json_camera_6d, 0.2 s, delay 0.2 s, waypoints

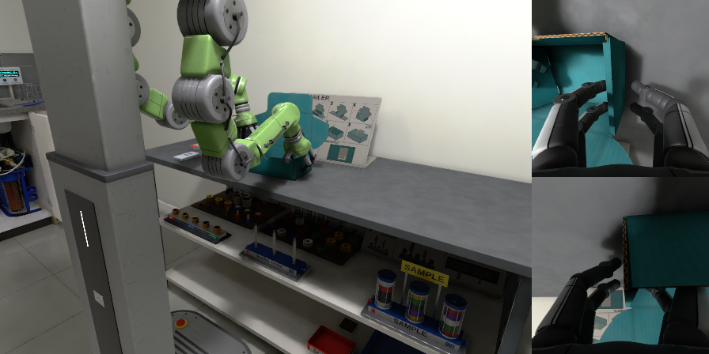R 143 -42 1232, 33 60 73, -83 -19 52, 41, tips 18 -5 147, 18 51 146, -18 41 146, -18 -8 147. L -58 -115 1355, 22 96 19, -80 6 59, 31, tips 19 23 147, 18 -24 147, -18 -23 147, -18 23 147. Base. Camera 421, 0 -94 -34
{"right": {"position": [0.143, -0.042, 1.232], "rotation": [-0.448, 0.781, -0.435, -0.831, -0.185, 0.524], "gripper": 0.041, "thumb": [0.018, -0.005, 0.147], "index": [0.018, 0.051, 0.146], "middle": [-0.018, 0.041, 0.146], "ring": [-0.018, -0.008, 0.147]}, "left": {"position": [-0.058, -0.115, 1.355], "rotation": [-0.556, 0.281, -0.782, -0.802, 0.064, 0.594], "gripper": 0.031, "thumb": [0.019, 0.023, 0.147], "index": [0.018, -0.024, 0.147], "middle": [-0.018, -0.023, 0.147], "ring": [-0.018, 0.023, 0.147]}, "base": [0.000, 0.000, 0.000]}

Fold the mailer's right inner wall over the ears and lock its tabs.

{"right": {"position": [0.141, -0.036, 1.235], "rotation": [-0.451, 0.779, -0.435, -0.831, -0.190, 0.522], "gripper": 0.000, "thumb": [0.018, 0.017, 0.132], "index": [0.018, 0.007, 0.139], "middle": [-0.018, 0.000, 0.135], "ring": [-0.018, 0.025, 0.124]}, "left": {"position": [-0.057, -0.115, 1.356], "rotation": [-0.556, 0.281, -0.782, -0.802, 0.064, 0.594], "gripper": 0.027, "thumb": [0.018, 0.023, 0.147], "index": [0.018, -0.020, 0.146], "middle": [-0.018, -0.023, 0.147], "ring": [-0.018, 0.023, 0.147]}, "base": [0.000, 0.000, 0.000]}
